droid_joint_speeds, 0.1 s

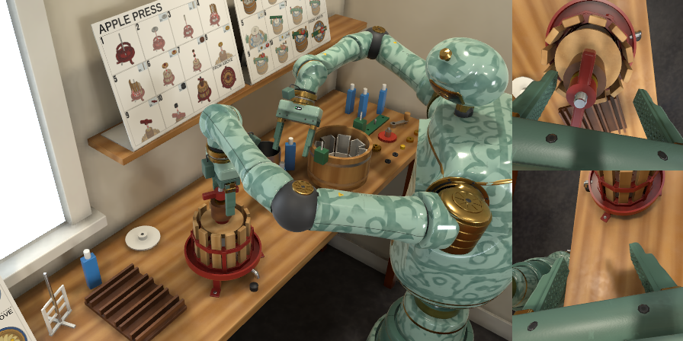R joints 109 48 -96 114 -86 64 -38, 449 -81 253, 8 60 -80, 99 -14 0, 72. L joints 108 25 -93 74 -119 115 -133, 560 148 243, 0 0 -100, -59 81 0, 90. Torso joints 350. Base. Camera 225 1094 1057, 21 -78 -59, -96 -26 1

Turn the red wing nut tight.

[0.00, 0.01, 0.00, 0.01, 0.00, 0.00, 0.00, 0.34, 0.01, 0.19, 0.09, 0.67, -0.01, 0.02, 0.47, 0.18, 0.000, 0.000, 0.000, 0.00]
